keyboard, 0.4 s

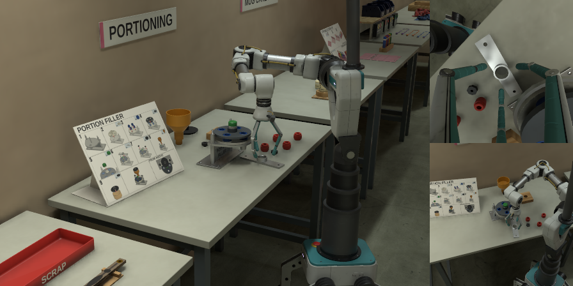R 198 856 2268, 0 100 0, -99 0 14, 78, tips 0 -46 200, 39 23 200, -39 23 200. Base. Camera 900, 0 34 94, 100 0 0

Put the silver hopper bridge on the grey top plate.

> a1 f16 x18 thumb 0 7 0 index -6 -3 0 middle 7 -3 0
